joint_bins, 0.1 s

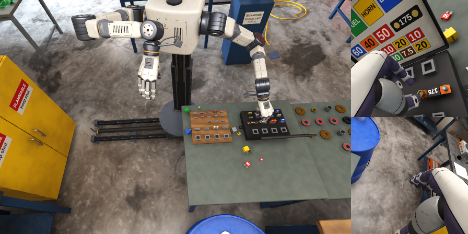R joints 113 18 -85 100 -103 94 -98, 521 19 1380, 0 0 -100, 100 0 0, 96, tips 15 -12 123, 21 106 124, 4 106 125, -13 107 122, -28 104 102. L joints -40 45 34 111 35 -56 30, 345 571 990, -1 2 -100, -86 -52 0, 8, tips 15 -30 124, 15 -63 126, 6 -43 74, -10 -40 66, -21 -39 59. Torso joints 892. Base. Camera 1008 240 2019, -48 -14 -86, -22 98 -4

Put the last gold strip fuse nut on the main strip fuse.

128 128 128 127 128 128 128 255 128 128 128 128 128 128 128 128 128 128 128 128 128 128 128 141 137 109 136 106 112 136 3 128 127 128 128 129 128 128 128 128 128 128 128 128 128 128 128 128 128 128
